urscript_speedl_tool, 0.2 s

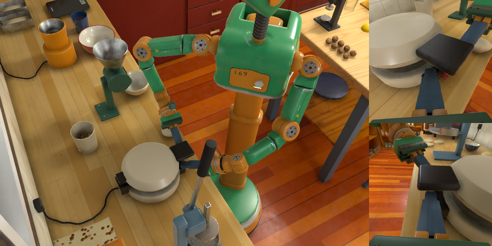R -11 1136 801, 34 40 -85, -93 1 -37, 0. L -2 1149 738, -82 50 29, 34 1 94, 0. Camera 1202, 0 77 63, 100 0 0

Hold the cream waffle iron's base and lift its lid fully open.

speedl(in_tool([0.000, 0.004, 0.002, 0.00, 0.00, 0.00]), a=5) # right
rq_move(255) # right
speedl(in_tool([0.000, 0.000, 0.000, 0.00, 0.00, 0.00]), a=5) # left
rq_move(254) # left
